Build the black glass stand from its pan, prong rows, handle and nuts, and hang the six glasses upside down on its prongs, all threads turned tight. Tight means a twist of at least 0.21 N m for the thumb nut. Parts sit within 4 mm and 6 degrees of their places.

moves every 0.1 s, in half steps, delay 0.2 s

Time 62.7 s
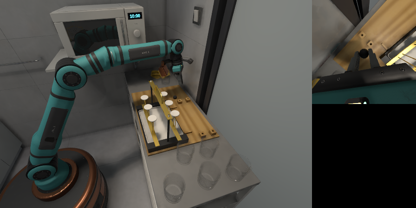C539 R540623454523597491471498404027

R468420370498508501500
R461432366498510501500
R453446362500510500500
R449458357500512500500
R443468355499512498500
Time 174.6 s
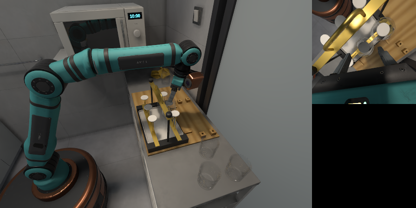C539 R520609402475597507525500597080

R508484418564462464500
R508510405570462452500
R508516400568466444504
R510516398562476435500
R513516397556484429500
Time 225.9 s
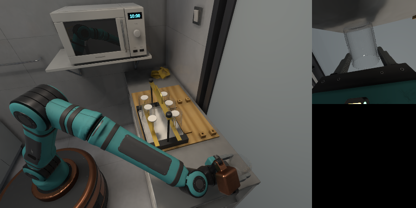C539 R583644326592518534466500594078

R473432498505500499500
R452412500512500503500
R415414506531500511500
R382434512548500517500
R357452517561500523500
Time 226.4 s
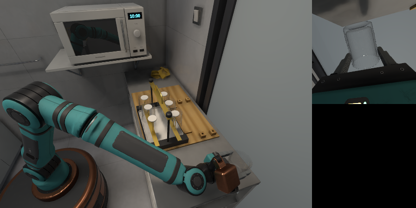C539 R578633326592517535466495594078

R347462519565500524500
R343466519567498526500
R344468520567498525500
R348468519569498526500
R355468523568498529500
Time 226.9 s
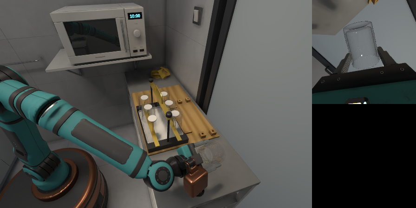C539 R546624329589514542471447580078

R367470526569496530500
R380472530569496530500
R400476533573494531500
R416480537574494534500
R436484541576492535500
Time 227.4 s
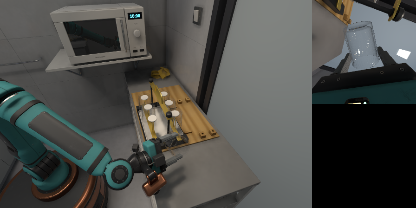C539 R518618334586509549484412544078

R448486545576492537500
R456486548575490538500
R459486547576486540500
R460486548576484542500
R460486548575484543500
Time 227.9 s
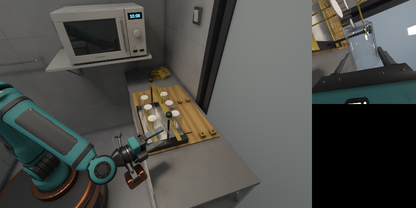C539 R504615343582501557510401486078

R460486548572482544500
R459488550572480543500
R460488548571480545500
R461486549569478547500
R461486549568476546500
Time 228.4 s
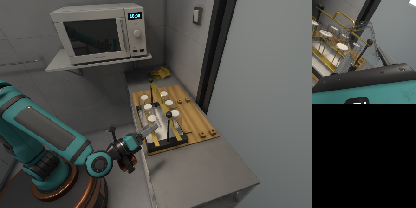C539 R494612355575491565547439437078

R468490548562476543500
R486500549549480535500
R508506552533486526500
R528514554520492514500
R536516549
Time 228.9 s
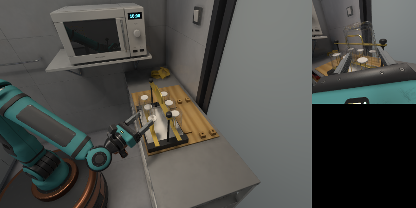C539 R488611365569483570569489429078

R528512536
R517506520500498500500
R504500508
R500498503
hold
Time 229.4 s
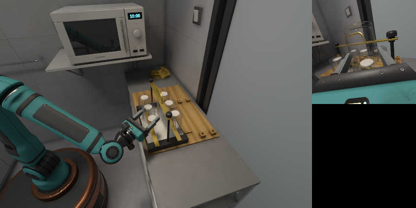C539 R495614374567481571573500431078

hold
hold
R497508500
R497522500
R497550500
R498574499
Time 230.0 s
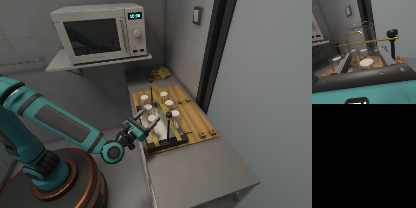C539 R495616375567482572573499432078

R500584500
R502580501
R500562503
R500546503
R499528502
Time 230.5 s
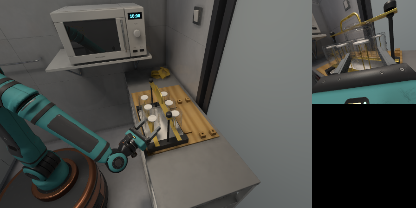C539 R495632374567481572573499431078

R499516502500500500510
R498504499501500498507
R497500500
hold
hold
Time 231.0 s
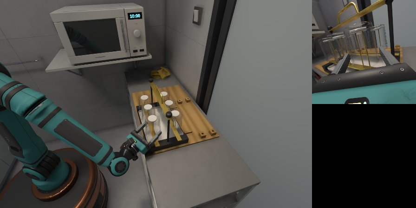C539 R496638375567481572573499431085

hold
R489494492
R478490479
R456482455
R439472432499502502508
R434456411
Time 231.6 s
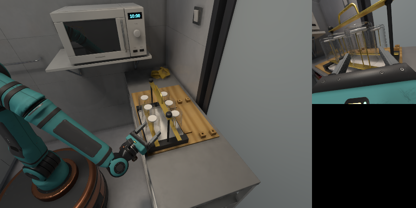C539 R493637372567481572573500431085

R443442398500500500506
R459440400
R471444414
R482460444
R490474470
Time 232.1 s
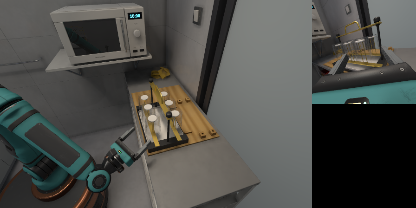C539 R482629354568481571573500431099

R495488486
hold
hold
hold
hold
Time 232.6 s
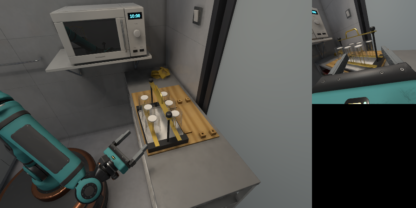C539 R480623346567481571573500431099

hold
hold
hold
hold
hold
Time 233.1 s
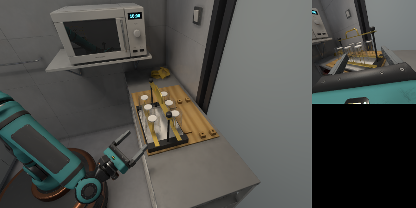C539 R480623346567481571573500431099

hold
hold
hold
hold
hold
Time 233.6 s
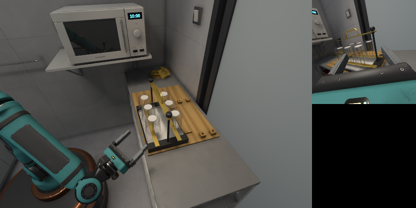C539 R480623346567481571573500431099

done
